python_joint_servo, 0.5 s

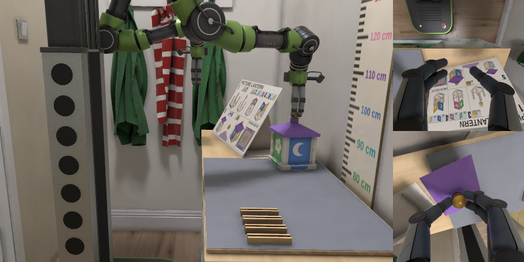R joints -21 30 60 28 -75 115, 608 22 200, -2 -15 -99, -12 -98 15, 18, tips 0 -18 144, 12 16 146, -12 19 146. L joints 4 -30 138 -40 -98 -108, 272 305 280, 1 0 -100, 9 100 0, 41, tips 0 30 145, 12 -28 147, -12 -28 146. Torso joints 795. Base. Camera 277 -1116 395, 0 97 -23, 100 1 1
right.servo_j([-0.374, 0.523, 1.042, 0.494, -1.314, 2.006])
right.gripper.move(0.018)
right.move_thumb(0.000, -0.018, 0.144)
right.move_index(0.012, 0.016, 0.146)
right.move_middle(-0.012, 0.019, 0.146)
left.servo_j([0.069, -0.519, 2.406, -0.694, -1.705, -1.892])
left.gripper.move(0.041)
left.move_thumb(0.000, 0.030, 0.145)
left.move_index(0.012, -0.028, 0.147)
left.move_middle(-0.012, -0.028, 0.146)
torso.move(0.795)
base.move(0.000, 0.000, 0.000)

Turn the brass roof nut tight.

right.servo_j([-0.398, 0.466, 1.121, 0.283, -1.096, 2.590])
right.gripper.move(0.004)
right.move_thumb(0.000, 0.006, 0.133)
right.move_index(0.012, -0.002, 0.139)
right.move_middle(-0.012, -0.002, 0.138)
left.move_thumb(0.000, 0.029, 0.145)
left.move_index(0.012, -0.029, 0.147)
